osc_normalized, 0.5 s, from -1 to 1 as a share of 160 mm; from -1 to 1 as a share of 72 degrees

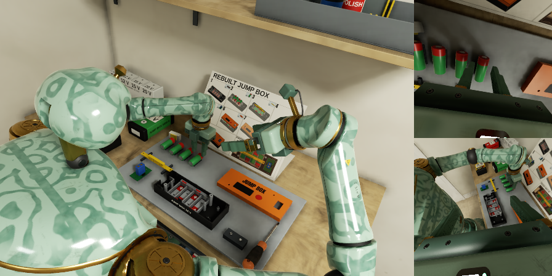R 417 -136 384, -5 84 -53, 100 0 -9, 110. L 584 161 61, 0 1 -100, 11 -99 -1, 35. Base. Camera -56 -440 804, 59 52 -61, 69 -72 5

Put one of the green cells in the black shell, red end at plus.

[0.000, 0.000, 0.000, 0.000, 0.000, 0.000, -1.00, 0.001, 0.002, -0.140, 0.000, 0.000, 0.000, 0.36, 0.000, 0.000, 0.000]
